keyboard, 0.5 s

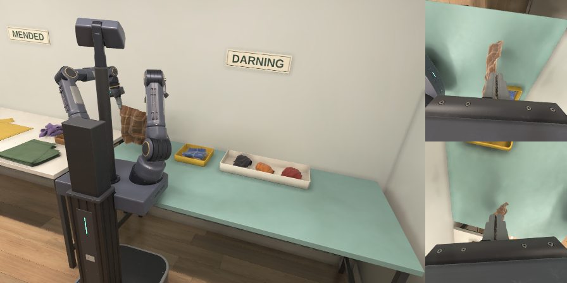R -347 545 1646, -6 98 17, -1 17 -99, 2. L -566 531 1710, 25 97 -7, 27 0 96, 2. Base. Camera 861, 3 40 92, 100 -8 0

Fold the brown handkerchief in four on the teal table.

R> d10 f2 w30 i1 q14 l4 L> d7 f2 w30 z2
